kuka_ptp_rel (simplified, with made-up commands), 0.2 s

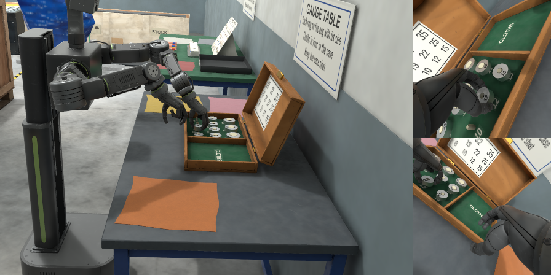R joints 134 80 -122 127 -105 69 -131, 461 -311 142, 0 0 -100, 100 0 0, 41, tips 12 13 105, 20 66 106, 6 66 106, -8 34 55, -18 33 50. L joints 97 10 -106 87 64 -55 64, 563 -87 36, 0 0 -100, -90 43 0, 28, tips 13 -19 104, 20 -60 105, 5 -60 105, -8 -36 47, -18 -35 42. Torso joints 649. Base. Camera 472 -1783 703, 7 92 -39, 100 -5 7

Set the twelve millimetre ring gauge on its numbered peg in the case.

L: PTP_REL {A1 -0.44, A2 0.00, A3 -0.17, A4 -0.08, A5 -0.51, A6 0.22, A7 0.18}
L: GRIP(13.3)
